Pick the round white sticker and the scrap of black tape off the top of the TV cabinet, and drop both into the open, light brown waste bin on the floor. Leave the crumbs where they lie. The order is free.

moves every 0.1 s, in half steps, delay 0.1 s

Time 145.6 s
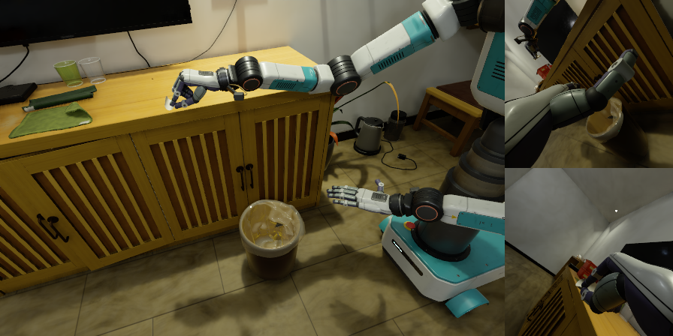C539 R440581420428568488433427488000t518544620i522557622m505530583r492525577l481529576e565581460 L570667395463590521578543453093t617466541i526363595m504354601r483361595l461379581e671612330

R528584447503498486500
R530590459503498486500
R533596472503498486500
R534596486503500486500
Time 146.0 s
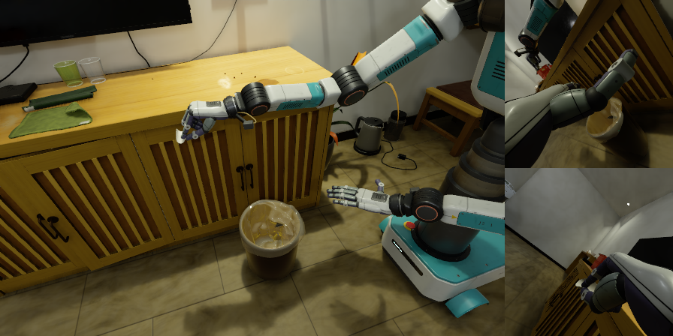C539 R446600409436576488426435485000t518545620i522557622m505530583r492525577l481529576e569586454 L570668395463590521578543453093t617466541i526363595m504354601r483361595l461379581e671612330

R537596494502500488500
R540596501502498488500
R540596505503498486500
R540594505503500486500
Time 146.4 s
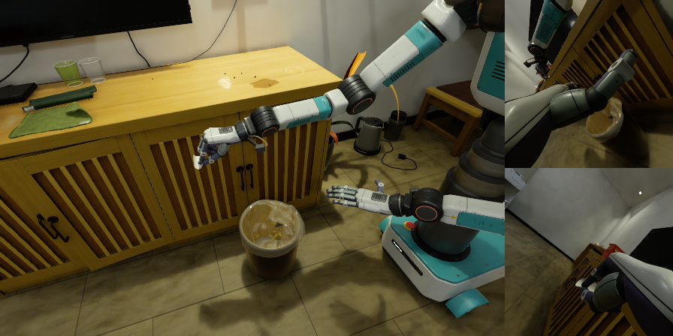C539 R455623409444582489420443483000t518545620i522557622m505530583r492525577l481529576e575593452 L570668395463590521577543453093t617466541i526363595m504354601r483361595l461379581e671612330

R541596503501500485500
R543596504503498486500
R544594507503498486500
R546592506503500486500
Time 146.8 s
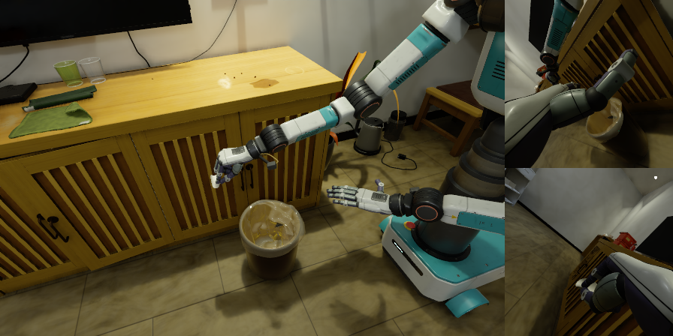C539 R464644410453588490414452482000t518545620i522557622m505530583r492525577l481529576e581598451 L570667395463590521578543453093t617466541i526363595m504354601r483361595l461379581e671612330

R549592510503502486500
R550590512502502488500
R553588516502502488500
R555588515503500486500
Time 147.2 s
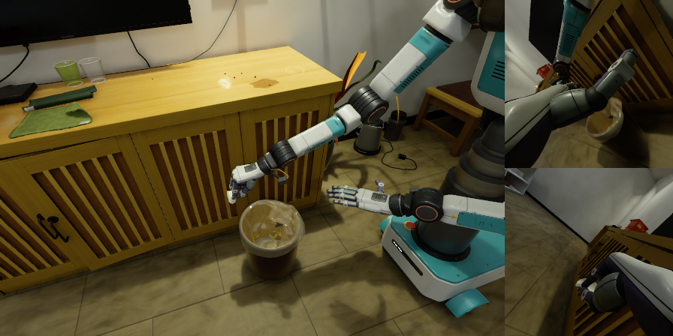C539 R476665412463592492409462482000t518545620i522557622m505530583r492525577l481529576e586602449 L570667395463590521578543453093t617466541i526363595m504354601r483361595l461379581e671612330

R556586518503500486500
R556586518503502486500
R556584518503502486500
R556582518503502486500
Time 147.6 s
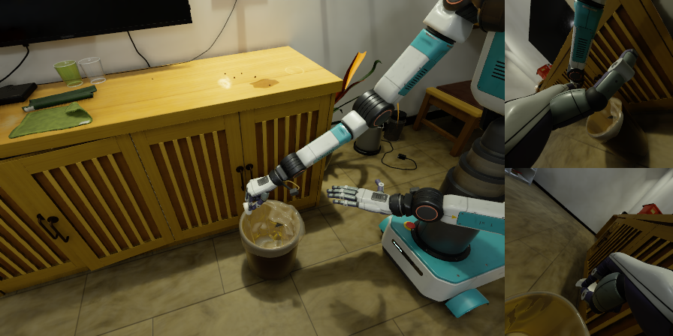C539 R488685416473596495406472482000t518545620i522557622m505530583r492525577l481529576e590604447 L570667395463590521578543453093t617466541i526363595m504354601r483361595l461379581e671612330

R553576516502502488500
R541562512503500490500
R528544510502500492500
R516522504
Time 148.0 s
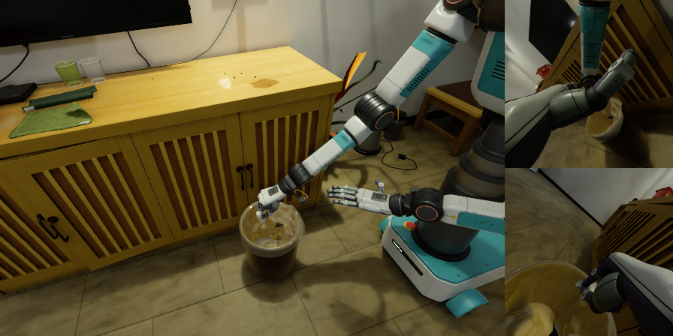C539 R499701420481598497404481482000t518545619i522557622m505530583r492525577l481529576e590604442 L570667395463590521578543453093t617466541i526363595m504354601r483361595l461379581e671612330

R506506501501500498500
hold
hold
hold
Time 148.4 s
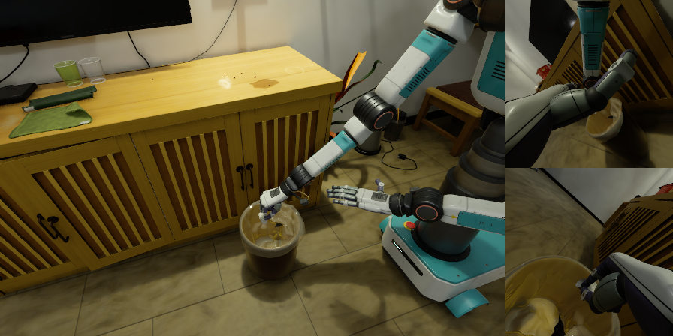C539 R501703420483598497403482482000t518545619i522557622m505530583r492525577l481529576e589603441 L570667395463590521578543453093t617466541i526363595m504354601r483361595l461379581e671612330

Rt498501500i499502500
Rt499492502
Rt501491502
R500498500t501491502i499502500
